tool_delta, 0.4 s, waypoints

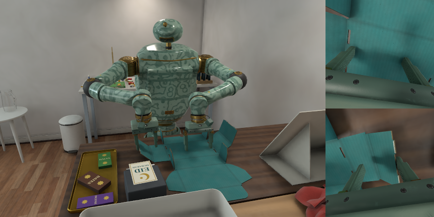R -71 471 823, 7 100 0, -98 7 -20, 69. L 164 502 864, 4 98 -19, -98 0 -20, 106. Base. Camera 518, 0 34 94, 100 0 0

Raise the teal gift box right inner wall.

R502480490497500500459 L496500515500499500501 B500500500
